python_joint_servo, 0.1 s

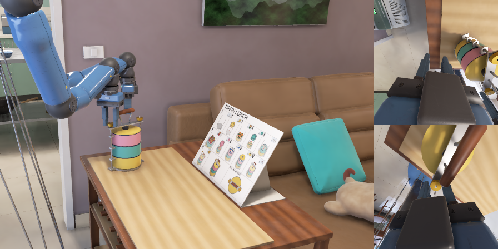R joints -46 17 92 0 -109 -7, 395 116 1013, 0 0 -100, 80 -60 0, 32. L joints 11 15 93 0 -108 -22, 517 299 1003, 0 0 -100, -19 -98 0, 32. Torso joints 838. Base. Camera 3 -1484 1539, 39 87 -31, 91 -40 3
right.servo_j([-0.810, 0.305, 1.600, 0.001, -1.902, -0.114])
right.gripper.move(0.032)
left.servo_j([0.186, 0.270, 1.619, -0.006, -1.892, -0.378])
left.gripper.move(0.032)
torso.move(0.838)
base.move(0.000, 0.000, 0.000)

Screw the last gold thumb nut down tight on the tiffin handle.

right.servo_j([-0.809, 0.306, 1.599, 0.001, -1.903, -0.269])
right.gripper.move(0.018)
